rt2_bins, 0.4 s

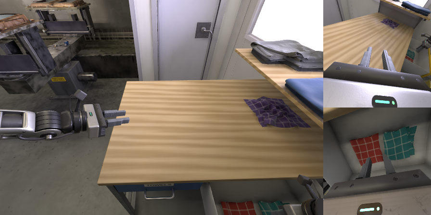R 211 -412 772, 14 6 -99, 2 -100 -5, 33. L 456 135 1005, 46 -82 -35, -87 -49 0, 31. Base. Head 0 43. Camera 123 0 1361, 73 0 -68, 0 -100 0

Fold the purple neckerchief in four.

0 134 133 157 123 103 115 178 128 128 128 128 128 128 184 128 128 128 128 128
